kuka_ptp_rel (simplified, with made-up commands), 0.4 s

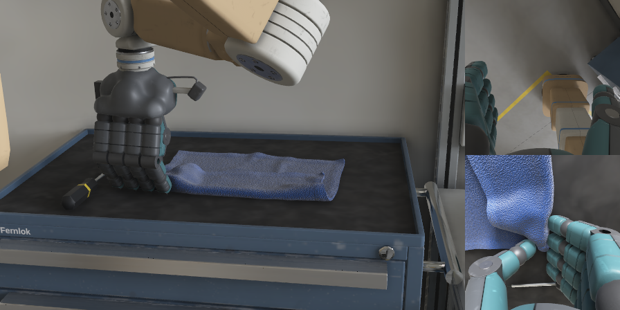R joints -4 52 103 52 -94 -117, 361 -500 30, 0 -1 -100, -59 81 -1, 17, tips 0 -24 180, 43 18 184, 14 18 184, -14 18 184, -43 18 184. L joints 49 13 57 15 -104 97, 652 242 98, 0 0 -100, 0 -100 0, 156, tips 0 97 180, 43 -93 183, 14 -93 183, -14 -93 183, -43 -93 183. Torso joints 728. Camera -586 -41 407, 79 -53 -32, -57 -82 -3

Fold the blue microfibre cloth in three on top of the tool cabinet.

R: PTP_REL {A1 0.60, A2 0.21, A3 -1.12, A4 0.30, A5 0.07, A6 -1.15}
R: GRIP(0.9)
R: SET_thumb({thumb_x 0.0, thumb_y 4.8, thumb_z 0.1})
R: SET_index({index_x 0.0, index_y -6.5, index_z 0.0})
R: SET_middle({middle_x 0.0, middle_y -6.5, middle_z 0.0})
R: SET_ring({ring_x 0.0, ring_y -6.6, ring_z 0.0})
R: SET_little({little_x 0.0, little_y -6.6, little_z 0.0})
